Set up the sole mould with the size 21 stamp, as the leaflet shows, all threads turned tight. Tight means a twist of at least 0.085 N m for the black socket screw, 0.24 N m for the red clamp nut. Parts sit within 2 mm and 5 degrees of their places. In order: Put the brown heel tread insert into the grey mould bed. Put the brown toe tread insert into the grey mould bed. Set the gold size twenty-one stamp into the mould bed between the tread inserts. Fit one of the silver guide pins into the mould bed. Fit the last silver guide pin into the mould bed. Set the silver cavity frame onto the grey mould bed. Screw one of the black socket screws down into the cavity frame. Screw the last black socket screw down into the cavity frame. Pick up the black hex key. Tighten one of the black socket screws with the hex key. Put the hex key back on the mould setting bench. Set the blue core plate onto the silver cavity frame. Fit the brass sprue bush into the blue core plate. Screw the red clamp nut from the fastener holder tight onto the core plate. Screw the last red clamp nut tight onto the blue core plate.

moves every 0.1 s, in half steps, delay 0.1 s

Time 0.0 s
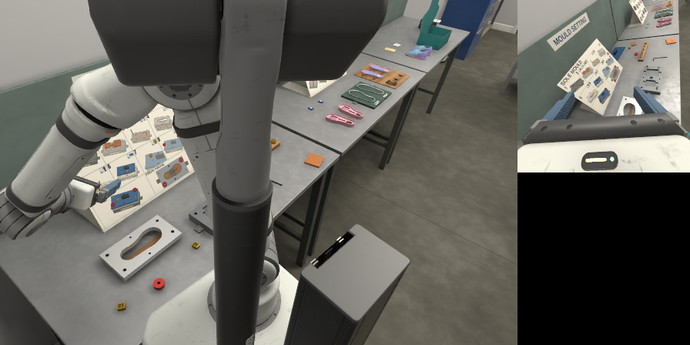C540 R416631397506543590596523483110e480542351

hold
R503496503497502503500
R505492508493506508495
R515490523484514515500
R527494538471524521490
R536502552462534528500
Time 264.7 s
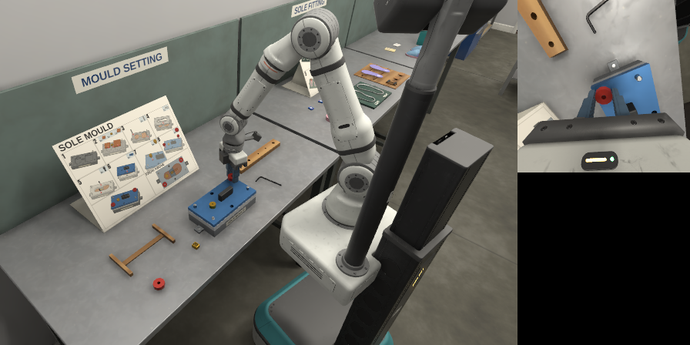C540 R491703482500600500535500406030e538567461

R500500500500620500500
R500500500500620500500
R500500500500618500500
R499500502500618500500
R499500502498618499500
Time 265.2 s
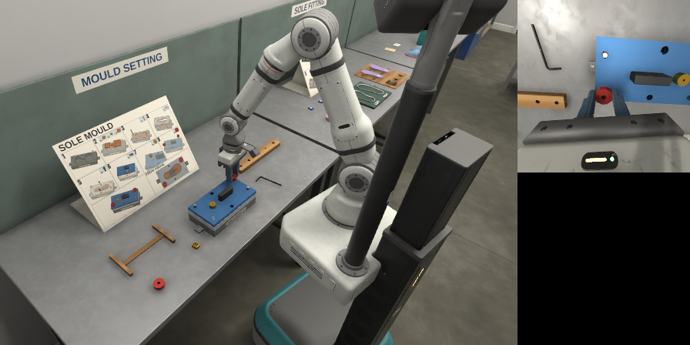C540 R491703481500600500433500426030e538567461

R499500502500618500500
R499500502500618500500
R499500502500620500500
R499500502500620500500
R499500502500618500500
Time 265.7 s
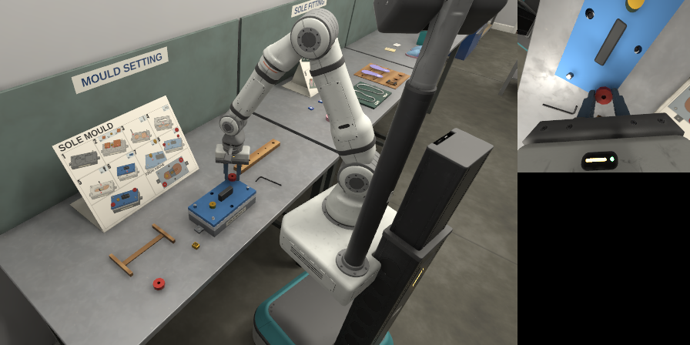C540 R490703481500600500407500535030e538567461

R501500503500618500500
R501500503500618500500
R502500501500618500500
R502500501500618500500
R502500501498612499500
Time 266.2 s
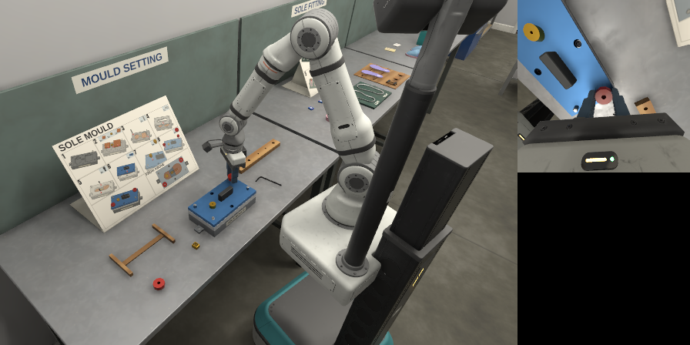C540 R490703481500600500487500599030e538567461

R502500501500572500500
hold
hold
hold
R502500501498500499510
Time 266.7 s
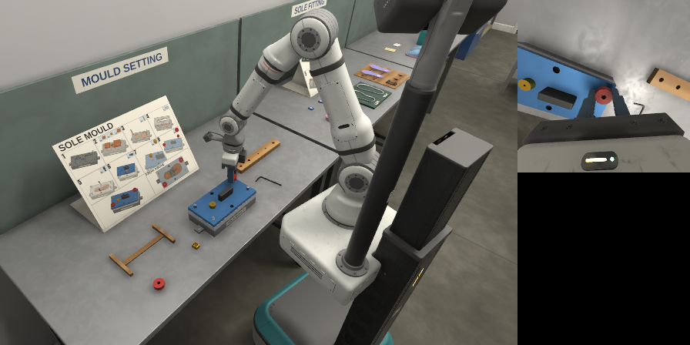C540 R490703482500600500519500598030e538567461

hold
hold
hold
hold
hold
R500500500500474500500
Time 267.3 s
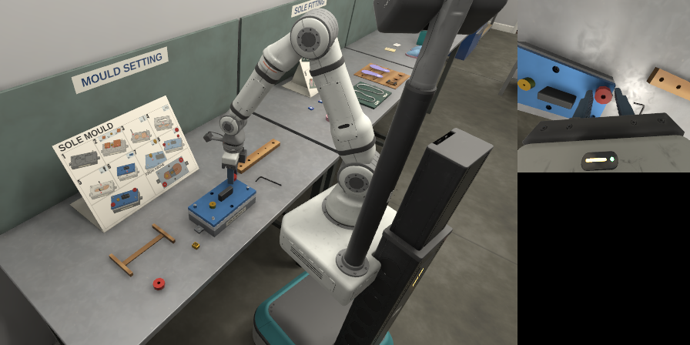C540 R491703482500600500519500598040e538567461

R498500499502428501500
R498498499502394501500
R501498498500382500500
R500500500500382500500
R500500500500382500500
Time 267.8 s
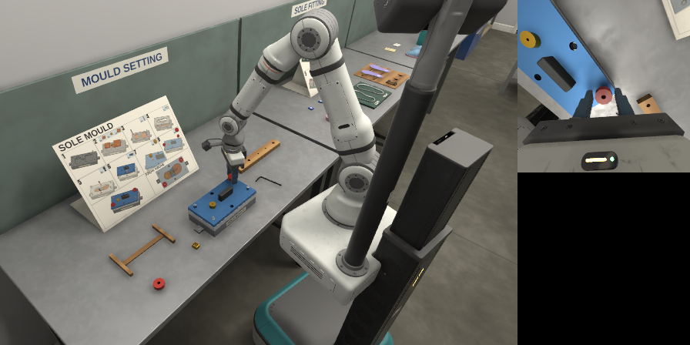C540 R490703481500600500445500583040e538567461

R500500500500382500500
R500500500500382500500
R500500500500382500500
R500500500500382500500
R502500501500382500500
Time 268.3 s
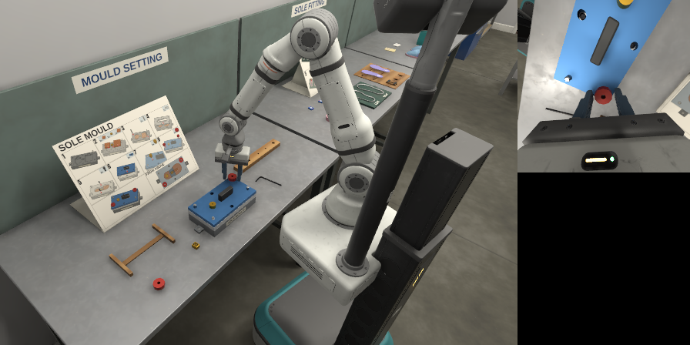C540 R490703482500600500402500479040e538567461

R502500501500382500500
R500498500500382500500
R500498500500382500500
R500500500500382500500
R500500500500382500500
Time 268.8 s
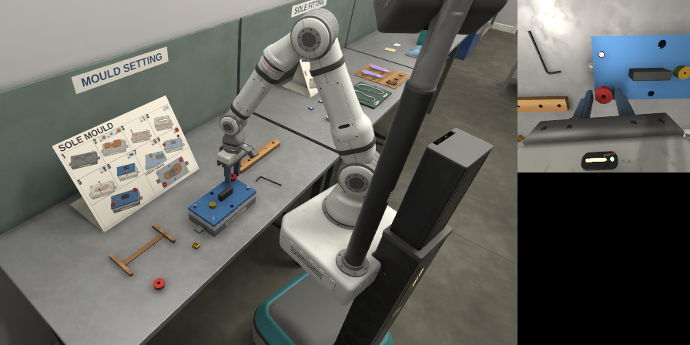C540 R490703482500600500473500404040e538567461

R500500500500380500500
R500500500500380500500
R500500500500382500500
R500500500500382500500
R500500500500382500500
